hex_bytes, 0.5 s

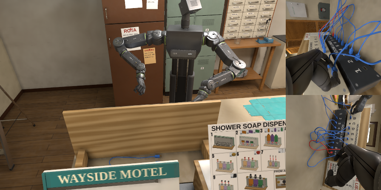R -73 834 1305, -57 68 -46, 62 0 -78, 16, tips 14 19 91, 14 59 91, 5 36 62, -8 34 56, -18 33 50. L 295 822 1036, 5 68 -73, 100 0 7, 4, tips 15 -27 91, 15 -50 92, 6 -38 53, -9 -36 47, -18 -36 43. Base. Camera 1019, -2 54 84, 100 4 0

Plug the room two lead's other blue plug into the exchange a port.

800800800800800800CD9800800800800800800800800800800800800800800800800800800800800800FFF800800800800800800800800800800800800800800800800800800
